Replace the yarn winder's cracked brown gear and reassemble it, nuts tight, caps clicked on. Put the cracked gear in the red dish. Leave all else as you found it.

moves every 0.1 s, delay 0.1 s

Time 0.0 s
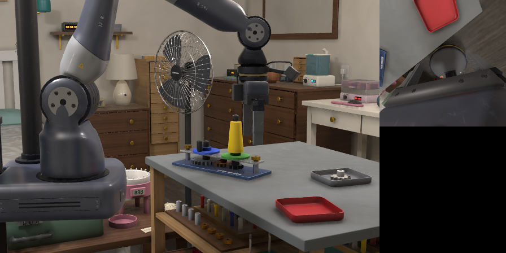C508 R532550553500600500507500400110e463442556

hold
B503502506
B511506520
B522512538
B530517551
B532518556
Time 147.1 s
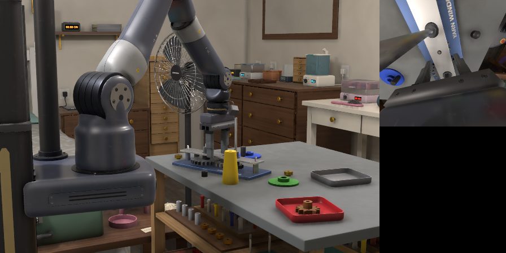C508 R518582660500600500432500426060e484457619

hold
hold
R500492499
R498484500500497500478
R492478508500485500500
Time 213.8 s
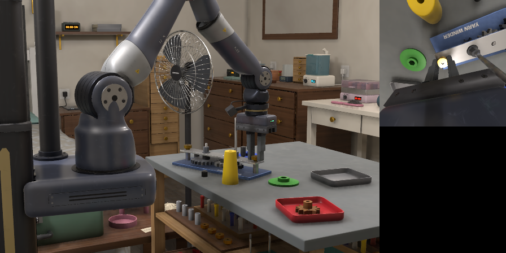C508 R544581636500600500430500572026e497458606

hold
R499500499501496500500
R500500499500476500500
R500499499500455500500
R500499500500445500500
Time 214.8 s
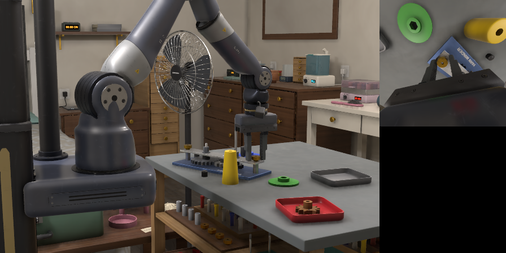C508 R544580636500600500408500460033e497458606

R499499499500443500500
R500499499500443500500
R500499499499443500500
R500499499499443500500
R499500499500443500500
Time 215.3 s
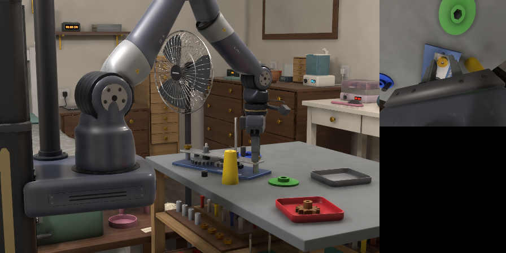C508 R544580636500600500490500400033e497458606

R499500499500443500500
R500499499500443500500
R500499500500443500500
R499499499500444500500
R499500499500444499500
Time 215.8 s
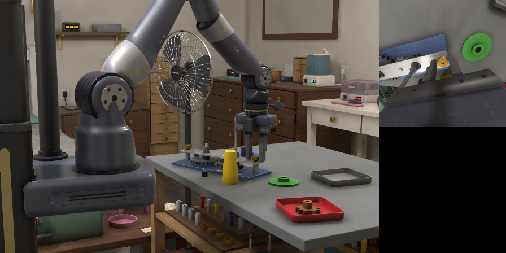C508 R544580636500600500583500445033e497458606

R500499499500443499500
R500499500499443500500
R500499500499444500500
R499500499500446500467
R499500499500467500500
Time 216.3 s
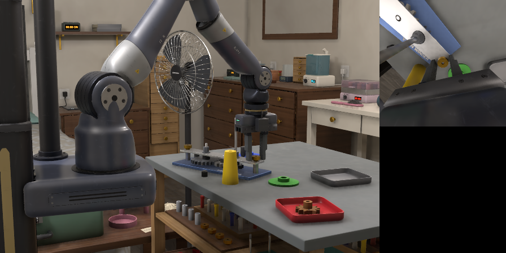C508 R544580636500600500589500546033e497458606

R500499499500488500500
R499499499
R499499499500504500500
R499499499500524500500
R499499499500545500500
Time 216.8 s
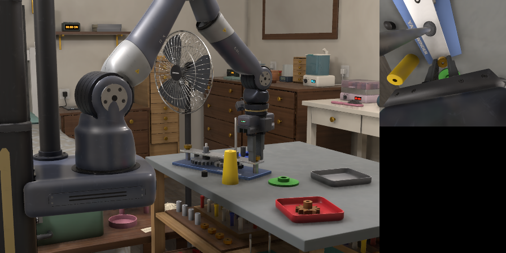C508 R544581636500600500573500569023e497458606

R499499499500553500500
R499499499501555500500
R499499499501555500500
R499499499501556500500
R499499499501556500500
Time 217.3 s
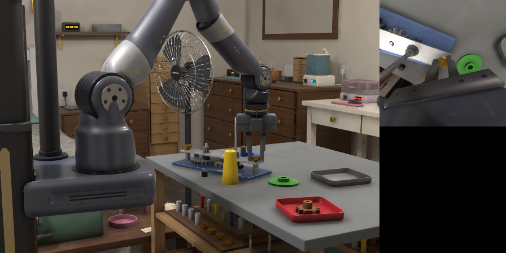C508 R544581636500600500598500481023e497458606

R499499499501555500500
R499499499501555500500
R499499499501555500500
R499499499501557500500
R499499499501555500500
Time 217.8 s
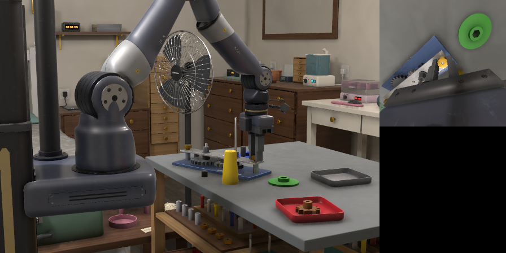C508 R544581636500600500532500405023e497458606

R499499499501555500500
R499499499501556500500
R499499499501556499500
R499499499501555499500
R499499499501555499500
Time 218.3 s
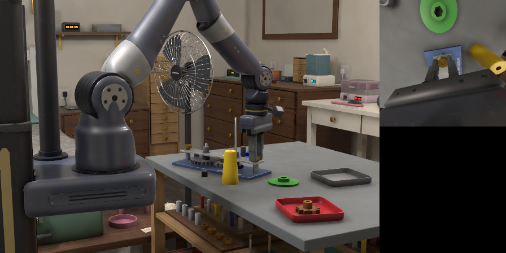C508 R544581636500600499434500425023e497458606

R499499499501555500500
R499499499501556499500
R499499499501553499500
R499499499501534500500
R499499499500514500500
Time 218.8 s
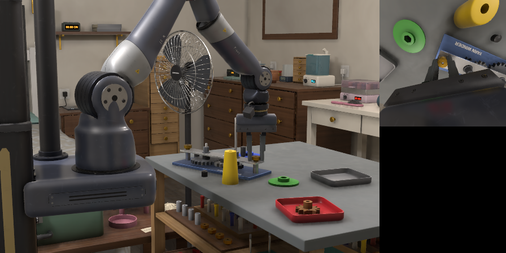C508 R544581636500600500401500516023e497458606

hold
hold
R499499499500502500517
hold
hold
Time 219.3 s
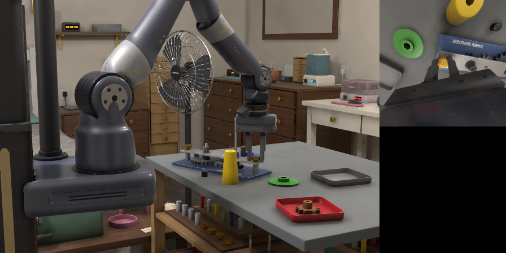C508 R544581636500600500404500527029e497458606

hold
hold
hold
R500493499
R500486499501498500508
R503483497502489499500
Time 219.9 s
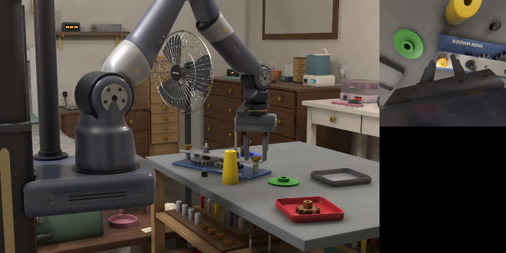C508 R544580636500600500404500528040e496457606

R507486494504477499500
R509491492505466500500
R510497491506460501500
R510501491507457502500
R510502491507455503500
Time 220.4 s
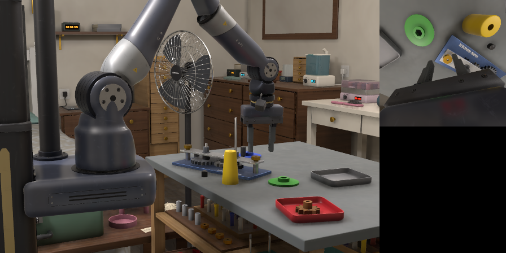C508 R548574633498600507402500481048e496455601

R508502491506456503500
R508503490505456504500
R507503490504456505500
R507504490503456506500
R508504489502456507500
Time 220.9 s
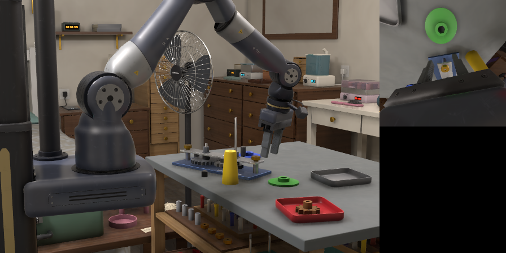C508 R553576628482598511448500414048e505461598

R508505487501456507500
R508506487500455507500
R508506488499455507500
R508507488497456507500
R508508488496458506500
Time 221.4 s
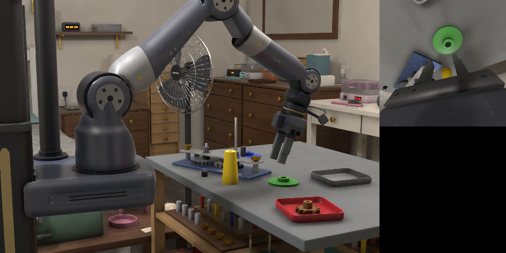C508 R557579622468594490530500404048e514472602

R507509490497467504500
R505509492498479502500
R503506496499489501500
R501502499499496500500
hold
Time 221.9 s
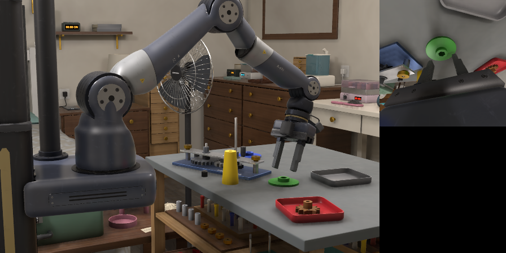C508 R561583618472591469574500432048e516478607

R499499499
hold
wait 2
R499508499500496501500
R498516499500493501500
R499516499500495500500
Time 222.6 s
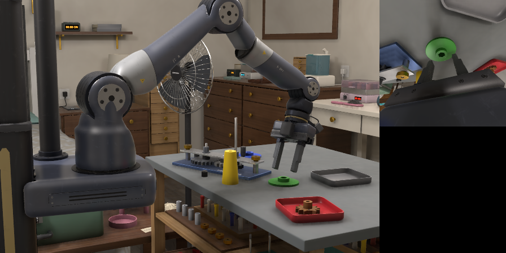C508 R561585618472591468575500434048e517479608

R499510499
R499505499
hold
hold
R500499499500500500460
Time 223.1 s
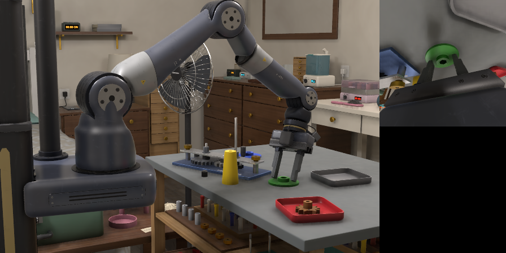C508 R561590618474591467578500438048e518482609

R500499499500500500460
R499499499500500500460
R499499499501500500465
hold
hold
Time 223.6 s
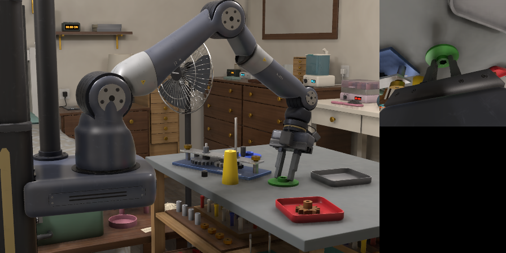C508 R561590617473591467578500438028e518482609

hold
hold
R499492500
R499482500499499499500
R499468499
R498458500500500500500
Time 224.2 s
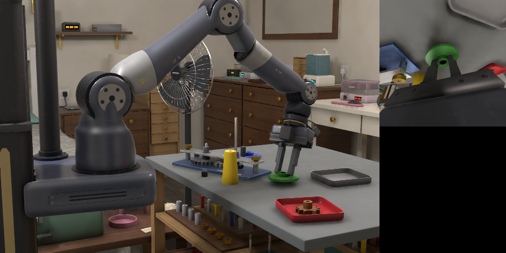C508 R561585618474591466579499438028e517480608

R493454506
R485454514500501501500
R476456523500502501500
R470456529500503500500
R467459532
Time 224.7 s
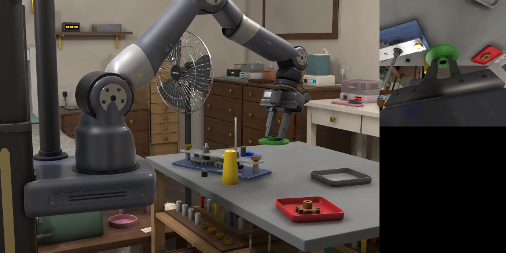C508 R553561625474591467578500437028e506466608

R465461534500502500500
R464465536500503501500
R465471535500503501500
R471484529
R478497520
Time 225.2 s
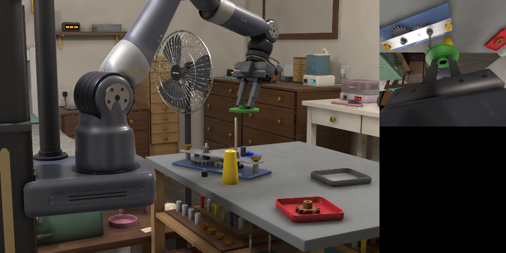C508 R535542645472591468575499434028e492457612

R488507511
R496512503
R500509499
R500503498
hold
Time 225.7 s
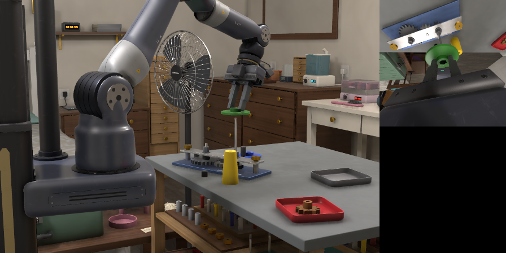C508 R531546649472590468575500433028e490458615

hold
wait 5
R499504499501501500500
R499511498
R499523498
R500533499
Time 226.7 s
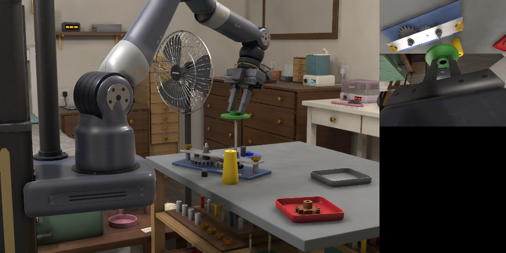C508 R530550649472591469574500433028e491458615

R500539499
R500539499
R499530499
R499519499
R500508499
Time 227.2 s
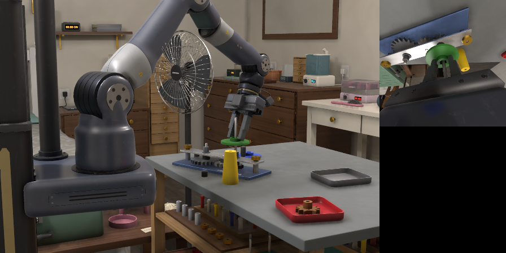C508 R530568649471591469574500433028e496465620

R500502499
hold
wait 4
R499501499498500498500
R499503500496500496500
R498506501495500494500
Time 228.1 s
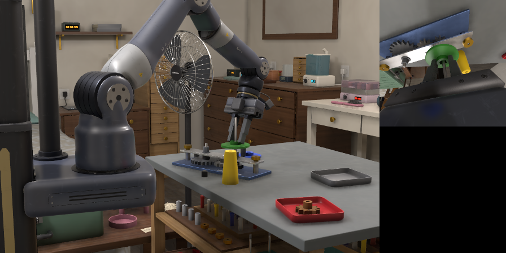C508 R530570649473591467574497433028e496466621

R498508500495500494500
R498508499
R499507499
R501504498500500500500
R502501496
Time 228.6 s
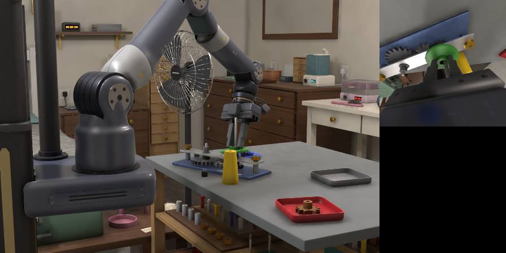C508 R530574649479590462574489433028e495468624

R502502495
R501502495501500500500
R501501498502500501500
R502499499501500502500
R501500500502500503500
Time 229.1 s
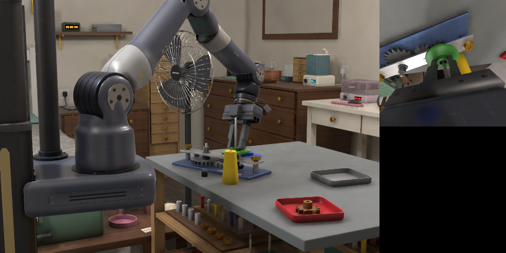C508 R531575648478590463574491433028e496468623

R500501499504500504500
R499500499
hold
R499499499
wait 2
R499502499502500501500
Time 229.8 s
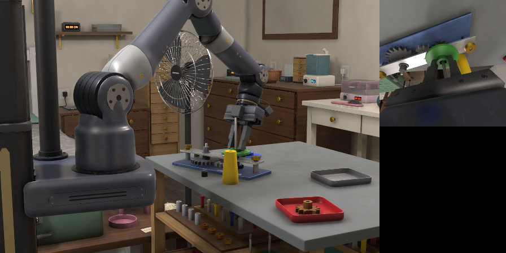C508 R531575648474591466574496433028e498469623

R499505499503500503500
R499506499
R499505499
R499503499
hold
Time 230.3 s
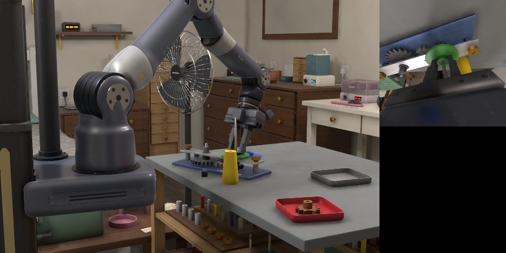C508 R530578648471591469574500433028e499470623

hold
R500500499
R500499499500500500519
hold
hold
hold
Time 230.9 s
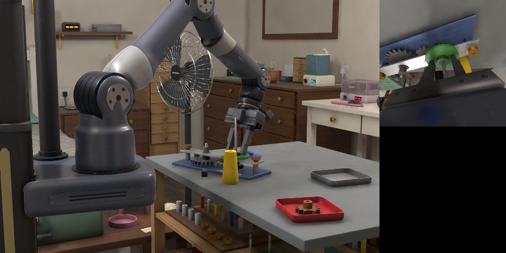C508 R531578648471590468574500433045e499470623

hold
hold
R499492499
R500484501
R502478510502500498500
R506476522504500497500
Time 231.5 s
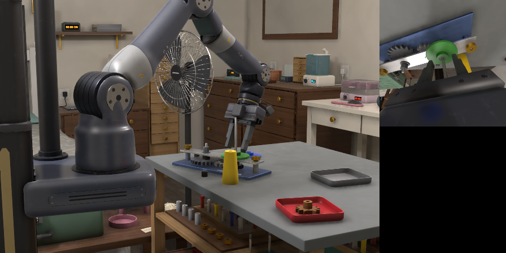C508 R531574649472591469574500433047e498469622

R511481539506500494500
R515489552509500492500
R516497559510499491500
R517503560511500491500
R517509559511500491500
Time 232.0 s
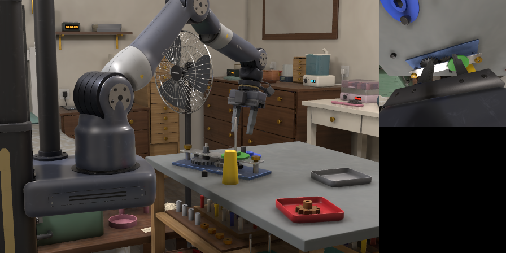C508 R538567675484597482575500433047e496472628

R517513557511500491500
R515518552510500491500
R512522544509500492500
R508520526506500495500
R504516512
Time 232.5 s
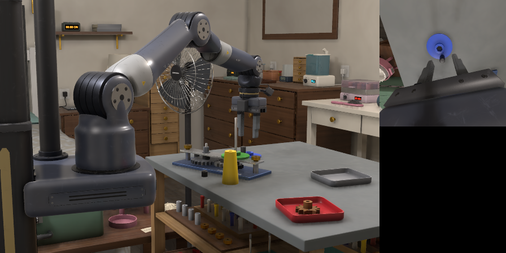C508 R546577703499600499574500433047e497488639

R502508503
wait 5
R499499499
hold
hold
R499503499
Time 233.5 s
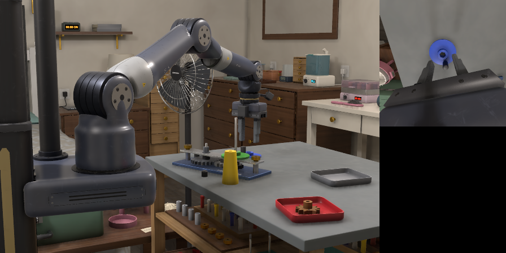C508 R547580704500600500574500433047e498492641

R499507499
R499513499
R499518499
R499521499
R500518499
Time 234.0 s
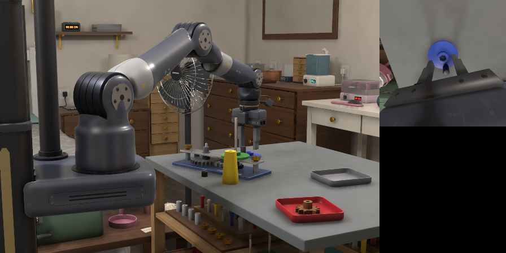C508 R546587704500600500574500433047e499495642

R500510499
hold
hold
R500499499500501500460
R500499499500501500460
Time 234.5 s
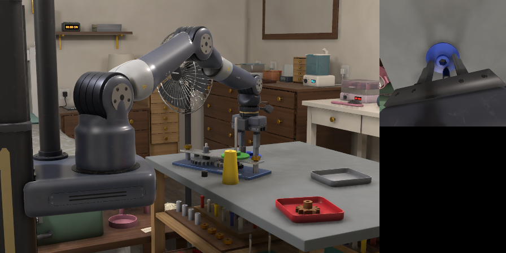C508 R547591704500600500574500433047e499497643

R499499499500500500460
R499498499500500500466
hold
hold
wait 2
R499492499501500499500
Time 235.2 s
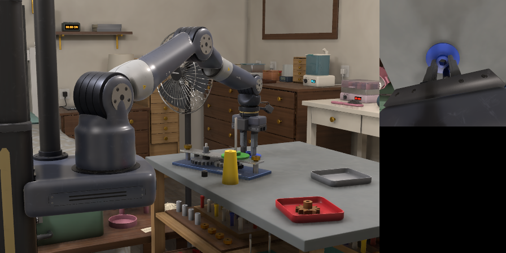C508 R547591704500600500574500433028e499498643

R497483497
R489471488
R479465478
R470462470
R464466464
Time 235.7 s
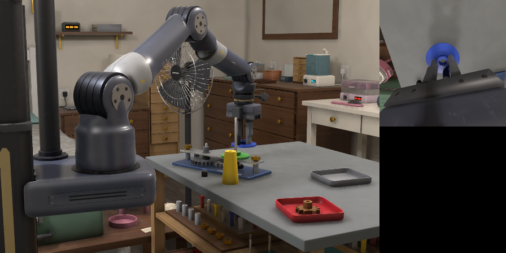C508 R540578698501600501574500433028e495484638

R461470461
R459473459
R458478458499501501500
R458484458
R466496465
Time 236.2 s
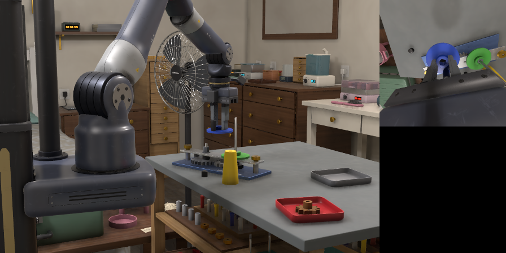C508 R519564677501600501573500432028e480457622

R475507474
R486514486
R495515494
R500510499
hold
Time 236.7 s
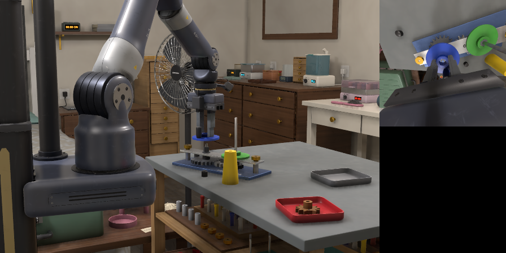C508 R509569667500600500573500432028e475451616

R500499499
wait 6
R499504500499500498500
R499509501497500495500
R499511501495500494500
R498509500495500495500
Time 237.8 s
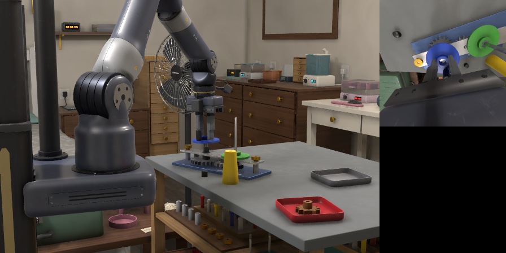C508 R509571668504600498573496432028e475452619

R499508499497500497500
R500506499
R501503498
R502502496
R502502495
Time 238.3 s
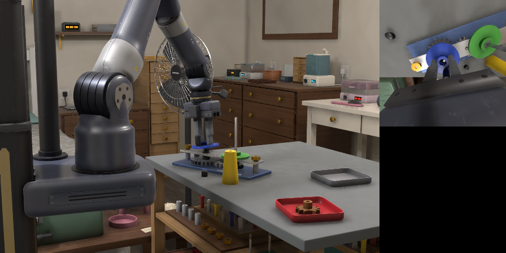C508 R509575668509599493573489432028e475455622

R501502495
R502502497501500501500
R503503498501500502500
R501503499502500504500
R499502498503500504500
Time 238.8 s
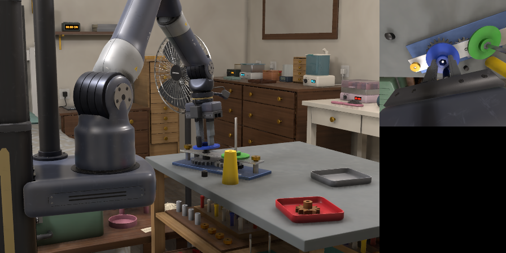C508 R510576668507600495573492432028e476455622

hold
hold
R500499499500500500500
hold
hold
R500502499502500502500
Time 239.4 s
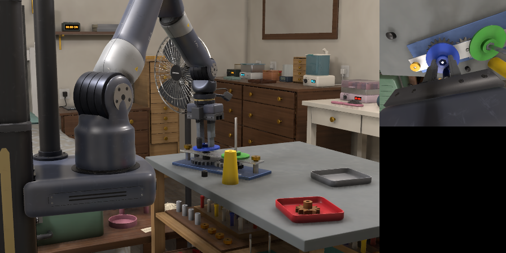C508 R510576667503600498573496432028e477455621

R499505499503500503500
R499506499
R500506499
hold
hold
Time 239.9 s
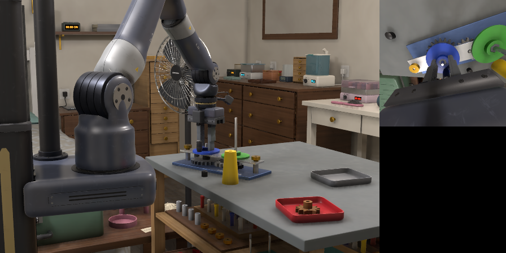C508 R510579667500600500573500432028e478456621

hold
R500500499500500500519
hold
R500499499
hold
hold
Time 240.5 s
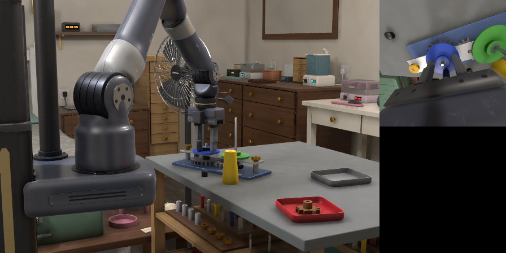C508 R510579667500600500573500432047e478456622

hold
R499493499
R499486501500500500486
R498482508
R496483518
R494491533
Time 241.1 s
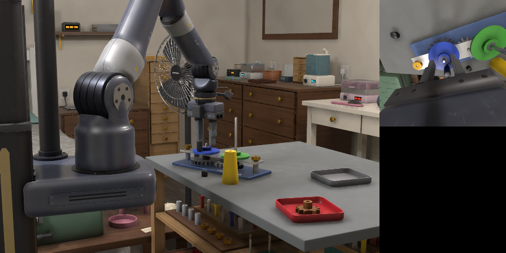C508 R509574669500600500573500432036e477454620

R492500546
R490510553
R490516552
R492521545
R494523535
